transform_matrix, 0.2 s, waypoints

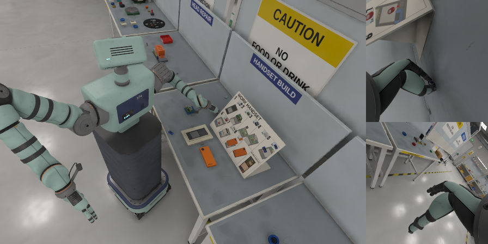R 307 -412 209, 0 0 -100, 100 0 0, 81, tips 13 -10 103, 18 89 104, 3 90 105. L 254 570 12, -14 69 -71, -98 -19 0, 4, tips 13 -26 105, 13 -49 106, 5 -37 58. Base. Camera 706 -397 1041, -40 52 -75, 74 67 8
right matrix: -0.001 1.000 -0.002 0.307 1.000 0.001 0.002 -0.412 0.002 -0.002 -1.000 0.209; gripper: 0.081; thumb: 0.013 -0.010 0.103; index: 0.018 0.089 0.104; middle: 0.003 0.090 0.105
left matrix: 0.140 -0.981 -0.135 0.254 -0.696 -0.195 0.691 0.570 -0.704 -0.003 -0.710 0.012; gripper: 0.004; thumb: 0.013 -0.026 0.105; index: 0.013 -0.049 0.106; middle: 0.005 -0.037 0.058
base: 0.000 0.000 0.000

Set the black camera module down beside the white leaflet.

right matrix: -0.001 1.000 -0.002 0.307 1.000 0.001 0.001 -0.412 0.001 -0.002 -1.000 0.209
left matrix: 0.173 -0.977 -0.125 0.254 -0.742 -0.213 0.635 0.570 -0.647 -0.018 -0.762 0.015; gripper: 0.000; thumb: 0.013 -0.032 0.104; index: 0.014 -0.044 0.104
